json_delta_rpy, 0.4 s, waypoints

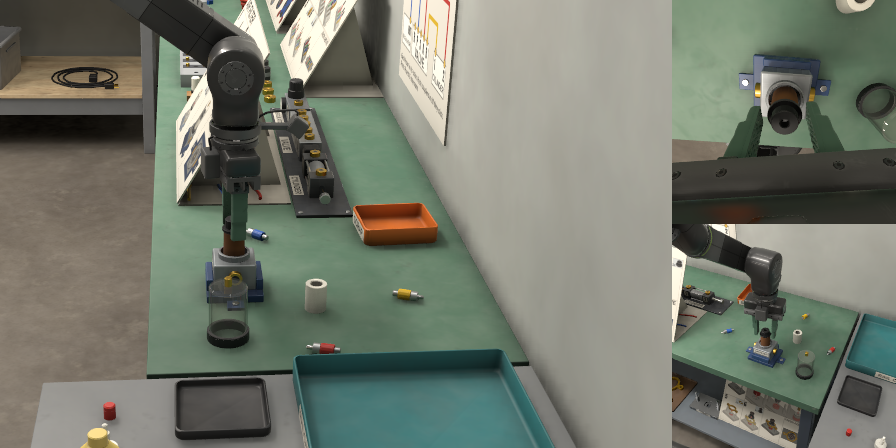R 528 -105 102, 0 1 -100, 13 -99 -1, 43. Base. Camera 395 -1542 752, 17 90 -41, 98 -17 4

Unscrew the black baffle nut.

{"arm": {"position": {"x": -0.1, "y": 0.1, "z": 0.2}, "rotation": {"roll": -0.3, "pitch": -0.4, "yaw": 0.0}, "grip": 0.03}}
